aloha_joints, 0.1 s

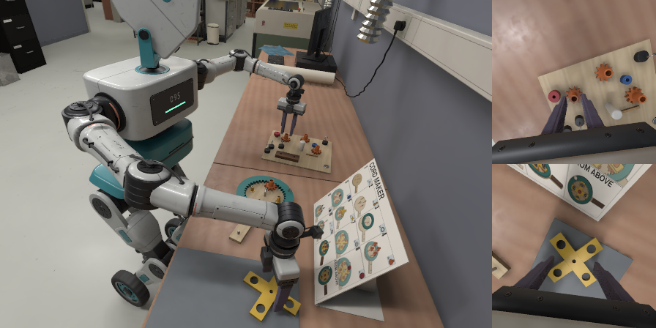R joints 89 21 -103 47 -81 80 -13, 621 -228 44, 0 0 -100, 61 -79 0, 98. L joints 72 89 -80 89 -90 82 -89, 371 570 57, 0 0 -100, 100 2 0, 35. Torso joints 248. Base. Camera 690 -639 730, -32 74 -59, 89 45 8
[1.248, 1.558, -1.391, 1.560, -1.573, 1.427, -1.546, 0.27, 1.558, 0.373, -1.806, 0.825, -1.414, 1.389, -0.220, 0.77, 0.248, 0.000, 0.000, 0.000]

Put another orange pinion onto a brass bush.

[1.219, 1.548, -1.409, 1.547, -1.574, 1.378, -1.548, 0.27, 1.558, 0.372, -1.806, 0.824, -1.414, 1.389, -0.221, 0.77, 0.248, 0.000, 0.000, 0.000]
